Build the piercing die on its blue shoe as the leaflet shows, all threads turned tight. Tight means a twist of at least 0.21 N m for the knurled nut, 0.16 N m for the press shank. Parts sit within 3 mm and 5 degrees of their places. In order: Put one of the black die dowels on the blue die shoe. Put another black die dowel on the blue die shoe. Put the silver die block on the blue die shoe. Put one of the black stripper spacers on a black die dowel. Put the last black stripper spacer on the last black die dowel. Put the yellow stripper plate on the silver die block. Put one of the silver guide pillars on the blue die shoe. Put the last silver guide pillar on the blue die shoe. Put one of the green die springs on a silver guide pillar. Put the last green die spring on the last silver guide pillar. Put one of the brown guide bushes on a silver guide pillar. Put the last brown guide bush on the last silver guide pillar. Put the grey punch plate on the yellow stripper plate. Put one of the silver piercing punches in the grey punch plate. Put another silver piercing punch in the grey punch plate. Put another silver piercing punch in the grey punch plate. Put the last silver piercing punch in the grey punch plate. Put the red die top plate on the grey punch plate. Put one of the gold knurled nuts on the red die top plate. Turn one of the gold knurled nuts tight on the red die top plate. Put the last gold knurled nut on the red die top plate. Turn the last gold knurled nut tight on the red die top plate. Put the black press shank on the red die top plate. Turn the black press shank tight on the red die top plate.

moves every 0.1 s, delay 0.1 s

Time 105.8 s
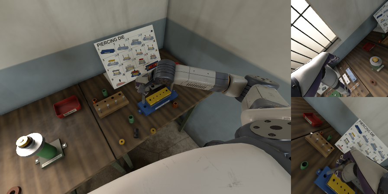C553 R497628351499600500430500571007t515534624i524555625m506557625r490543556l478542551e595586320 L350533247500600500541500409096t515512623i521394624m504394625r487393622l472396602e367552179 E476553

R502514499
R500504500
R500499500
hold
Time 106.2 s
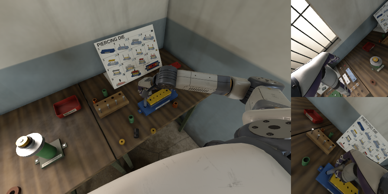C553 R498633350500600500430500571007t515534624i524555625m506557625r490543556l478542551e598586318 L350533247500600500541500409096t515512623i521394624m504394625r487393622l472396602e368551179 E476553

hold
hold
R499500500501499500500
R498500499503499500500
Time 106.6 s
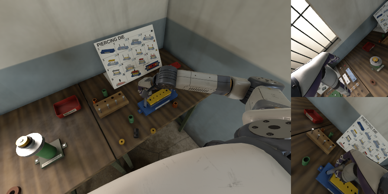C553 R498633350500600500430500571007t515534624i524555625m506557625r490543556l478542551e598586318 L350533247500600500541500409096t515512623i521394624m504394625r487393622l472396602e367551179 E476553

R498501498503500500500
R499503499
R500505500501500500500
R500506501
